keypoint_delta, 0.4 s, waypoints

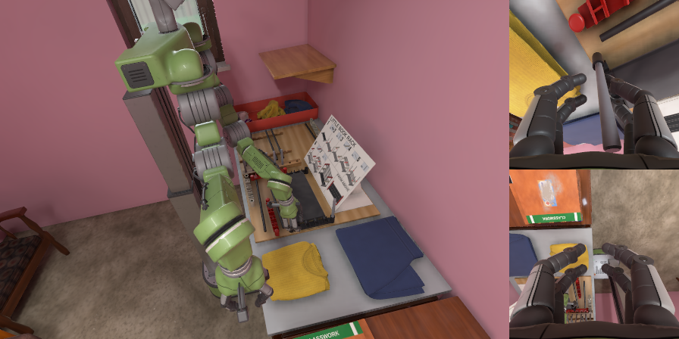R -90 566 221, 0 100 0, -99 0 -17, 23, tips 18 -20 147, 18 19 147, -18 19 147, -18 -20 146. L 61 865 619, 21 98 -3, 32 -4 95, 21, tips 18 18 147, 18 -19 147, -18 -19 146, -18 19 146. Base. Camera 952, -9 66 75, 99 13 0

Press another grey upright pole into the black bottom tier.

R497498503504500501495500500t500500500i500501500m500500500r500500500 L497404501500501494503500502t501496498i500500500m500500500r500500500 B500500500
